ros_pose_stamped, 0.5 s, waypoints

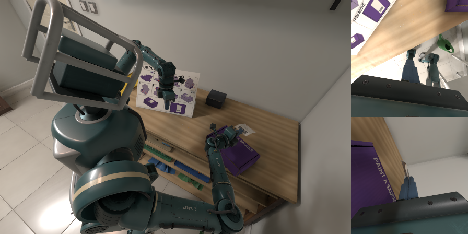R 639 -22 157, 96 24 -14, 14 2 99, 0. L 309 191 236, 0 1 -100, -1 -100 -1, 0. Base. Camera 133 -394 776, 25 66 -71, 94 -34 3
right_pose: {position: {x: 0.6392, y: -0.0224, z: 0.1569}, orientation: {x: 0.470, y: 0.592, z: 0.518, w: 0.401}}
right_gripper: {position: 0.0000}
left_pose: {position: {x: 0.3095, y: 0.1910, z: 0.2363}, orientation: {x: -1.000, y: 0.004, z: 0.002, w: 0.004}}
left_gripper: {position: 0.0000}
base: {forward: 0.0000, left: 0.0000, turn_left: 0.000}

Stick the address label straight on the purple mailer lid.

right_pose: {position: {x: 0.5854, y: -0.0619, z: 0.1527}, orientation: {x: 0.476, y: 0.590, z: 0.509, w: 0.408}}
left_pose: {position: {x: 0.3095, y: 0.1909, z: 0.2366}, orientation: {x: -1.000, y: 0.004, z: 0.002, w: 0.004}}
left_gripper: {position: 0.0005}
base: {forward: -0.0001, left: 0.0000, turn_left: -0.001}
